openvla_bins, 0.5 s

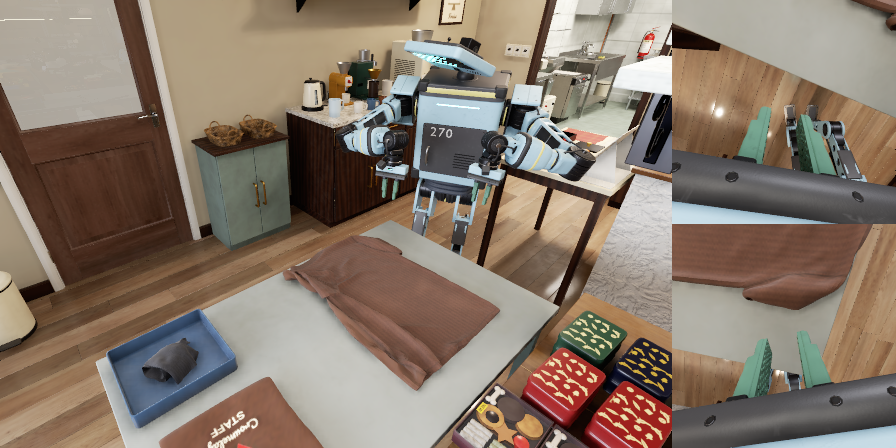R 202 -110 1408, -6 91 40, -91 -21 35, 28. L 516 -88 1333, -7 89 45, -77 -34 55, 28. Base. Camera 1649, 0 -86 -51

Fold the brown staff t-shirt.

128 128 128 128 128 128 65 128 128 128 128 128 128 65 134 192 103
